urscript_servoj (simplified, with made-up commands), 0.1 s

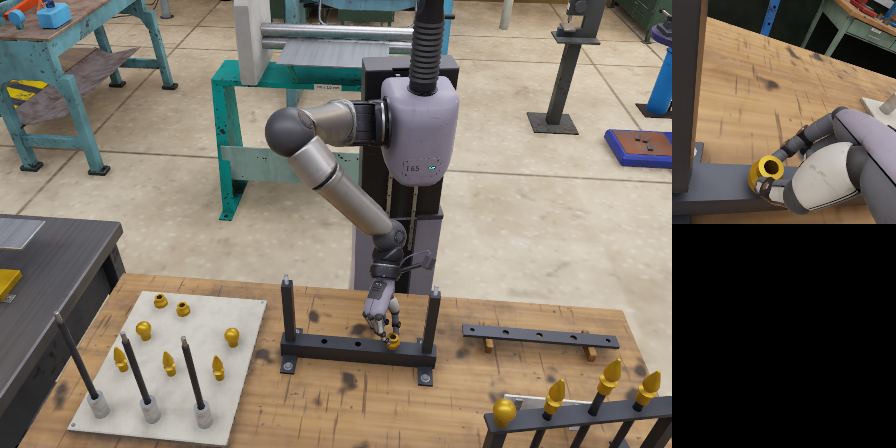R joints 121 32 30 129 35 62 -11, 467 -112 59, 28 30 -91, 73 -68 0, 8, tips 13 25 104, 13 54 105, 6 38 53, -9 36 47. Torso joints 829. Base. Camera 1177 -276 906, -79 6 -61, 7 100 0
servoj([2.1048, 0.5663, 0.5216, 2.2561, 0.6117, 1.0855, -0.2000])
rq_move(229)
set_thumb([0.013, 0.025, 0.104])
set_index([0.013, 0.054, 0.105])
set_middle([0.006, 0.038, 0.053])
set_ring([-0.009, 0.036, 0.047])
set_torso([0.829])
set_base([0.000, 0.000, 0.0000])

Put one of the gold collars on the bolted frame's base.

servoj([2.1007, 0.5652, 0.5213, 2.2519, 0.6091, 1.0835, -0.1995])
rq_move(255)
set_thumb([0.014, 0.036, 0.101])
set_index([0.015, 0.043, 0.102])
